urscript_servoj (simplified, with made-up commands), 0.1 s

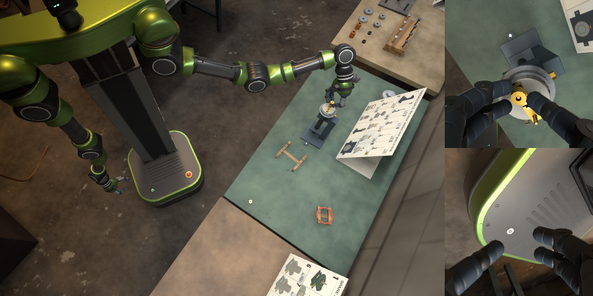R joints 101 -5 30 40 -41 95, 100 -253 403, -4 54 -84, -72 57 40, 29, tips 0 -24 145, 12 23 147, -12 23 146. L joints 70 58 54 38 -96 118, 378 850 1023, 1 -1 -100, 100 -3 1, 14, tips 0 17 146, 12 -15 146, -12 -14 146. Torso joints 580. Base. Camera 788 141 2042, -37 15 -92, 41 91 -2
right: servoj([1.7694, -0.0910, 0.5297, 0.6916, -0.7089, 1.6633])
right: rq_move(196)
right: set_thumb([0.000, -0.024, 0.145])
right: set_index([0.012, 0.023, 0.147])
right: set_middle([-0.012, 0.023, 0.146])
left: servoj([1.2283, 1.0138, 0.9393, 0.6708, -1.6756, 2.0518])
left: rq_move(227)
left: set_thumb([0.000, 0.017, 0.146])
left: set_index([0.012, -0.015, 0.146])
left: set_middle([-0.012, -0.014, 0.146])
set_torso([0.580])
set_base([0.000, 0.000, 0.0000])

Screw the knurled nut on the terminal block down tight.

right: servoj([1.7683, -0.0904, 0.5281, 0.6926, -0.7077, 1.6630])
right: rq_move(197)
right: set_index([0.012, 0.023, 0.146])
left: servoj([1.1942, 0.9008, 1.1651, 0.4220, -1.4692, 2.5680])
left: rq_move(226)
left: set_thumb([0.000, 0.016, 0.145])
set_base([0.000, 0.000, 0.0001])
